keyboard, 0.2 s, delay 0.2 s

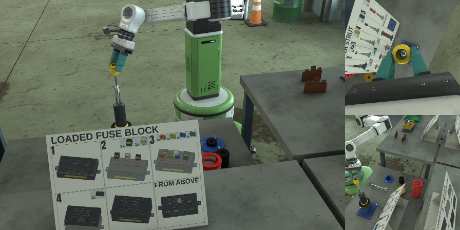R -260 647 1439, -37 87 -31, -63 0 78, 36. Base. Camera 1079, -2 53 85, 100 4 0

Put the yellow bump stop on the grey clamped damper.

> f19 x5
